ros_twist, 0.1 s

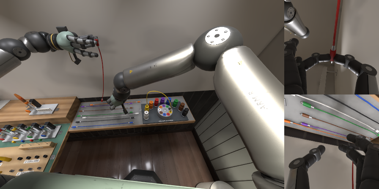R 527 202 1013, 40 33 -85, -64 77 0, 29, tips 0 -24 144, 23 41 146, 0 23 147, -23 42 147. L 559 233 1373, 15 -99 0, 99 15 0, 4, tips 0 13 129, 23 -78 145, 0 -9 130, -23 -78 145. Base. Camera 135 10 1513, 69 6 -72, 8 -100 0

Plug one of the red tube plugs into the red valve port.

right_twist: {linear: {x: 0.000, y: 0.000, z: 0.000}, angular: {x: 0.00, y: 0.00, z: 0.00}}
right_gripper: {position: 0.029}
right_thumb: {thumb_x: 0.000, thumb_y: 0.000, thumb_z: 0.000}
right_index: {index_x: 0.000, index_y: 0.000, index_z: 0.000}
right_middle: {middle_x: 0.000, middle_y: 0.000, middle_z: 0.000}
right_ring: {ring_x: 0.000, ring_y: 0.000, ring_z: 0.000}
left_twist: {linear: {x: 0.000, y: 0.000, z: 0.000}, angular: {x: 0.00, y: 0.00, z: 0.00}}
left_gripper: {position: 0.000}
left_thumb: {thumb_x: 0.000, thumb_y: 0.000, thumb_z: 0.000}
left_index: {index_x: 0.000, index_y: 0.000, index_z: 0.000}
left_middle: {middle_x: 0.000, middle_y: 0.000, middle_z: 0.000}
left_ring: {ring_x: 0.000, ring_y: 0.000, ring_z: 0.000}
cmd_vel: {linear: {x: 0.000, y: 0.000}, angular: {z: 0.00}}
